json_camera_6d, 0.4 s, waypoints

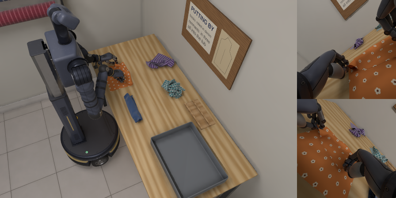R -234 -151 1861, 2 60 80, 81 -48 33, 0, tips 14 49 121, 21 55 125, 4 55 124, -13 51 121, -28 53 109. L -276 -297 1967, 53 35 77, -78 56 28, 0, tips 14 -49 120, 22 -58 125, 4 -52 123, -12 -51 121, -27 -53 110. Base. Camera 1414, 1 -61 -79
{"right": {"position": [-0.234, -0.151, 1.861], "rotation": [-0.581, -0.646, 0.495, 0.813, -0.476, 0.335], "gripper": 0.000, "thumb": [0.014, 0.049, 0.121], "index": [0.021, 0.055, 0.125], "middle": [0.004, 0.055, 0.124], "ring": [-0.013, 0.051, 0.121], "little": [-0.028, 0.053, 0.109]}, "left": {"position": [-0.276, -0.297, 1.967], "rotation": [0.336, 0.748, -0.573, -0.777, 0.564, 0.280], "gripper": 0.000, "thumb": [0.014, -0.049, 0.120], "index": [0.022, -0.058, 0.125], "middle": [0.004, -0.052, 0.123], "ring": [-0.012, -0.051, 0.121], "little": [-0.027, -0.053, 0.110]}, "base": [0.000, 0.000, 0.000]}

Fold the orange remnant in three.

{"right": {"position": [-0.210, -0.156, 1.841], "rotation": [-0.602, -0.637, 0.482, 0.799, -0.484, 0.357], "gripper": 0.000, "thumb": [0.019, 0.072, 0.108], "index": [0.020, 0.038, 0.117], "middle": [0.005, 0.047, 0.120], "ring": [-0.013, 0.051, 0.121], "little": [-0.027, 0.053, 0.109]}, "left": {"position": [-0.270, -0.309, 1.960], "rotation": [0.336, 0.746, -0.575, -0.811, 0.539, 0.225], "gripper": 0.000, "thumb": [0.019, -0.071, 0.107], "index": [0.020, -0.040, 0.117], "middle": [0.004, -0.048, 0.120], "ring": [-0.012, -0.051, 0.121], "little": [-0.027, -0.053, 0.110]}, "base": [0.000, 0.000, 0.000]}
